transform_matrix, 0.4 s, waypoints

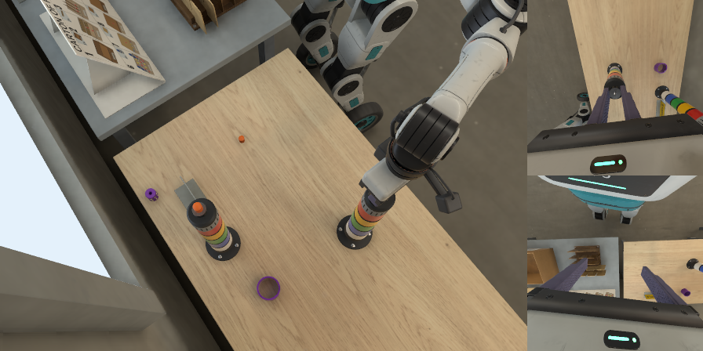R 300 53 483, 0 0 -100, 0 100 0, 128. L 368 688 349, 0 0 -100, 97 22 0, 26. Base. Camera 632 824 1132, -10 -31 -94, -91 41 -4
right matrix: -1.000 0.000 0.000 0.300 0.000 1.000 0.001 0.053 0.000 0.001 -1.000 0.483; gripper: 0.128
left matrix: -0.225 0.974 0.005 0.368 0.974 0.225 0.000 0.688 -0.001 0.005 -1.000 0.349; gripper: 0.026
base: 0.000 0.000 0.000

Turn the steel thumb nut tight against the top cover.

right matrix: -1.000 0.000 0.000 0.300 0.000 1.000 0.000 0.053 0.000 0.000 -1.000 0.482
left matrix: 0.619 0.785 0.003 0.369 0.785 -0.619 -0.003 0.688 -0.001 0.004 -1.000 0.348; gripper: 0.000
